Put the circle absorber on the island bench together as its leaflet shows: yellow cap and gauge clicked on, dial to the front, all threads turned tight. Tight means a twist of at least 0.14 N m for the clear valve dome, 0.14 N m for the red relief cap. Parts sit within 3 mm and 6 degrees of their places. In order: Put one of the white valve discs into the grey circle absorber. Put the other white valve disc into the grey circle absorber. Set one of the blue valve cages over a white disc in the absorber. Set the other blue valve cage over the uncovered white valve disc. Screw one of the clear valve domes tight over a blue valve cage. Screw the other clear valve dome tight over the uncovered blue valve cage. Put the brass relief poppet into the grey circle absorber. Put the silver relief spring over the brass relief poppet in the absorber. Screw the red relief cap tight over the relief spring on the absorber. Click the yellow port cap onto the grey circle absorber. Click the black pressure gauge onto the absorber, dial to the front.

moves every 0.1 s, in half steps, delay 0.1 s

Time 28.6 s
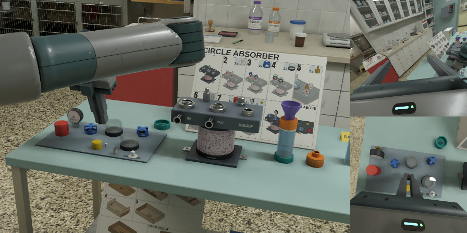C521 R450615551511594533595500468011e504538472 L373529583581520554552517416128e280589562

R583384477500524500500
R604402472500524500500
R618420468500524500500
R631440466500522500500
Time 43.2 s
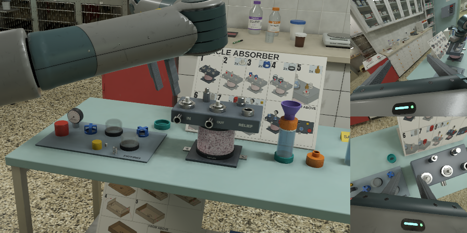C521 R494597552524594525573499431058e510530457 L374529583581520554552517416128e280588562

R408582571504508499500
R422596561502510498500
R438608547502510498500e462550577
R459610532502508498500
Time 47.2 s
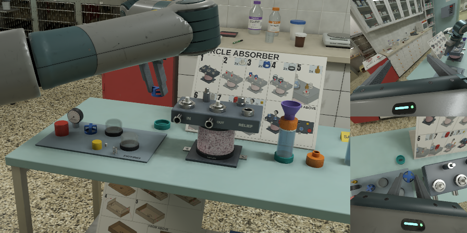C521 R494595556521593531583500445039e511530455 L373529583581520554552517416128e280588562

R610448428500478500500
R612454429500478500500
R613458427500478500500
R613460427500478500500
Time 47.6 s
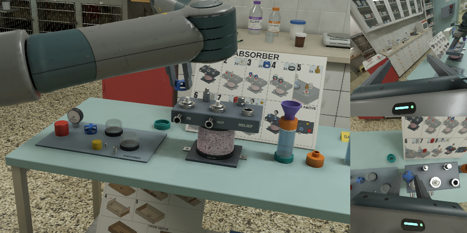C521 R512588545517593533590500456039e516530438 L374529583581520554552517416128e280589562

R613466427500478500500
R606478430500478500500e511510433
R584510442500478500500e508514449
R557538460500480498500
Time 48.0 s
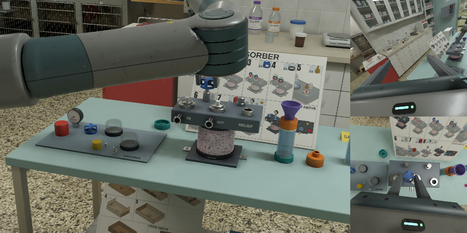C521 R530584534512593535594501467039e518532426 L374529582581520554552517416128e280589562

R530550476500486498500
R512544490
R505528497
R498516498
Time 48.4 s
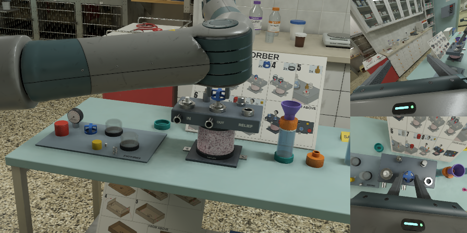C521 R534592531510593536596500473039e519535422 L374529583581520554552517416128e280589562

hold
R498502500
hold
R498498500
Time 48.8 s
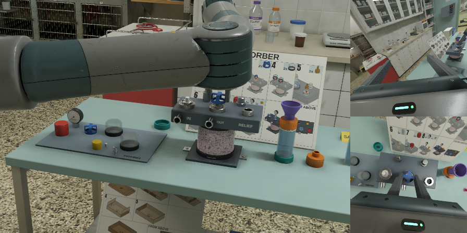C521 R534593531510593536596500473039e519536422 L374529583581520554552517416128e280589562

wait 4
R496496499
hold
hold
R496502499
R496510499
R496516499
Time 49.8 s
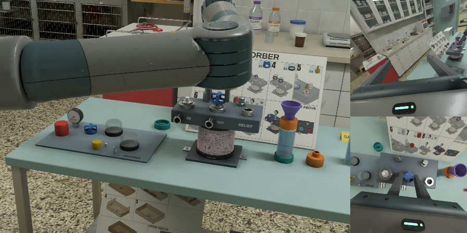C521 R534593531510593536596500473039e519536422 L374529583581520554552517416128e280589562

R496518497
R496514497
hold
R496502499500498500500
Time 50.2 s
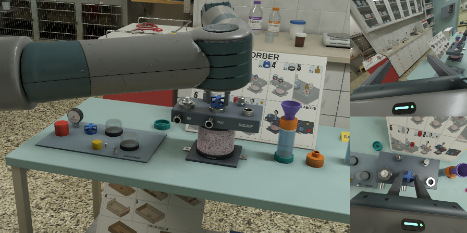C521 R533596531510593536596500473039e519537422 L374529583581520554552517416128e280589562

R498498500
hold
hold
R498496498500500500514
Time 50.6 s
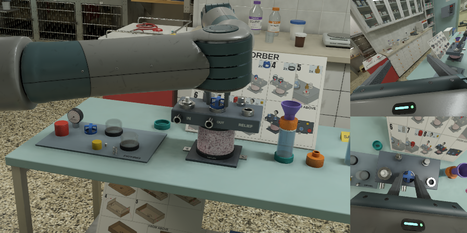C521 R533596531510593536596500473039e519537422 L374529583581520554552517416128e280589562

hold
hold
hold
R496498499
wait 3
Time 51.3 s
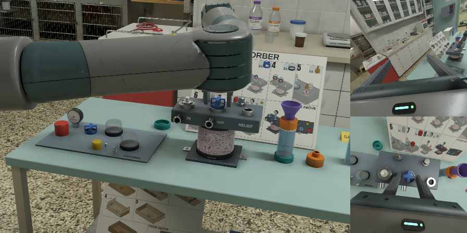C521 R533596531510593536596500473053e519537422 L374529583581520554552517416128e280589562

R498476500
R496450499
R485418504498496500500
R468404509494492499500
R434422522492488501500e491460547
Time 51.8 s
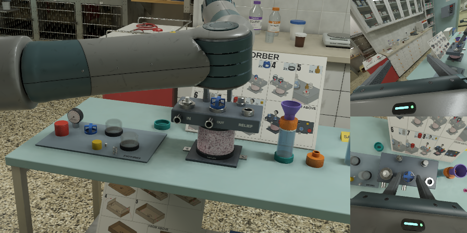C521 R533589532510593536597500474053e518534424 L374529583581520554552517416128e280589562

R401456535492486501500e489466557
R378498544492486501500e488476563
R369526546492486501500
R367542548492486501500
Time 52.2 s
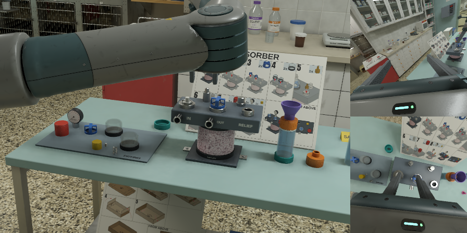C521 R520582536507594533598499481053e517530430 L374529583581520554552517416128e280589562

R367548548494488501500
R365550548494488501500
R365550548494488501500
R367550550494488501500e470502599
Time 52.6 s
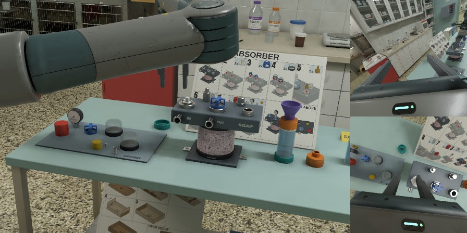C521 R497590545505596529599499488053e514530445 L374529583581520554552517416128e280588562

R367548550494488501500
R367550548494488501500
R367550548494488501500
R367550548494488501500
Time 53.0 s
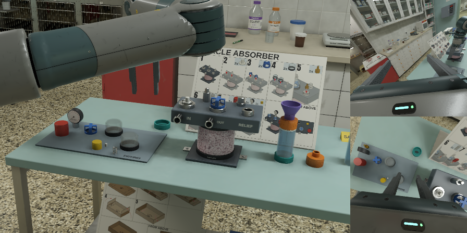C521 R476599553503597525600498495053e508531461 L374529583581520554552517416128e280588562

R367550548494488501500e445516607
R367550548496488501500e439516606
R369552546494488501500e433520605
R375558545494488501500e432528599
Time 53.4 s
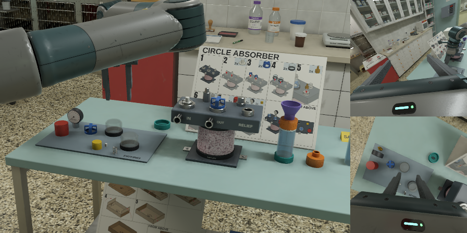C521 R455607561501598522600499501053e499533478 L373529583581520554552517416128e280588562

R386568541494488501500e431538592
R414580529496488501500e444548572
R445586518496490501500e460552550
R473574506498492502500
